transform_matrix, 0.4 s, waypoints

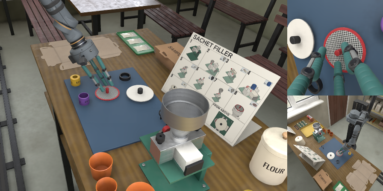R 589 164 55, 37 -36 -86, -90 -35 -25, 36. Base. Camera 204 -689 710, 45 66 -60, 85 -52 7
matrix: 0.207 -0.904 0.374 0.589 -0.868 -0.346 -0.357 0.164 0.452 -0.251 -0.856 0.055; gripper: 0.036
base: 0.000 0.000 0.000

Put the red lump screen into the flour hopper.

matrix: 0.207 -0.902 0.378 0.595 -0.868 -0.348 -0.354 0.158 0.451 -0.255 -0.855 0.041
